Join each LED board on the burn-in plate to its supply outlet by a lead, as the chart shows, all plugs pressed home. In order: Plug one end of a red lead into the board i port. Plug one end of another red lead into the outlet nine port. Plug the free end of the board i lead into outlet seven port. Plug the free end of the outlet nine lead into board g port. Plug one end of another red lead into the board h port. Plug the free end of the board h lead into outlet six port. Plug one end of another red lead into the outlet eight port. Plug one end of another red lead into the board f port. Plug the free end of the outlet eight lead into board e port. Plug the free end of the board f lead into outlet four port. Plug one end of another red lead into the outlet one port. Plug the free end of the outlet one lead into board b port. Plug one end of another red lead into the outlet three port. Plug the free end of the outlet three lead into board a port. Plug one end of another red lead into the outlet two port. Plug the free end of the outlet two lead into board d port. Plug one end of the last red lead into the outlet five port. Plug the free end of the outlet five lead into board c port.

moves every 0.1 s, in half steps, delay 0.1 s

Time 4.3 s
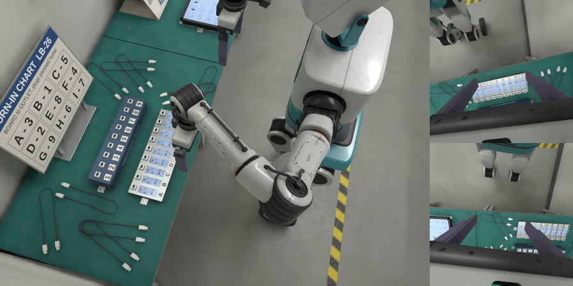C565 R516720439500600500465500406128e553667502 L488735357500600500465500406128e538670301

hold
B500500504
B500500515
B500500529
R500500497 L500500497 B500500543
B500500554
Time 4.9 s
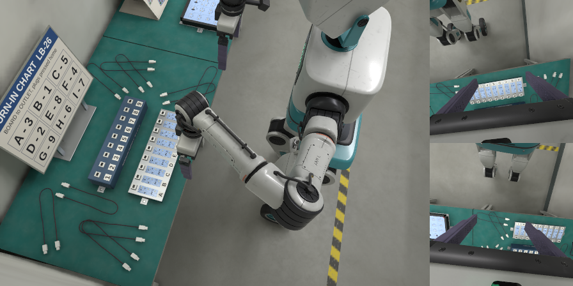C565 R514720433500600500471500404128e549667500 L491735349500600500471500404128e544670298

R500500497 L501500499 B500500562
L501500499 B500500568
B500500571
L501500499 B500500571
B500500567
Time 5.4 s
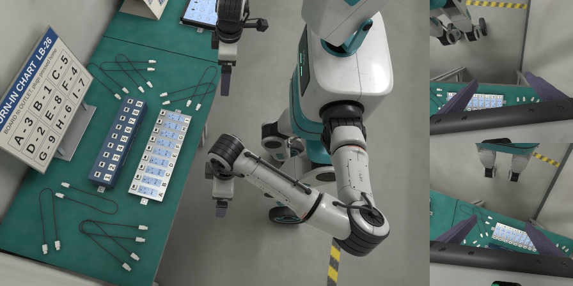C565 R512720412500600500493500400128e530667483 L509735325500600500493500400128e574671286

B500500560
B500500551
L499500501 B500500539
B500500526
B500500512
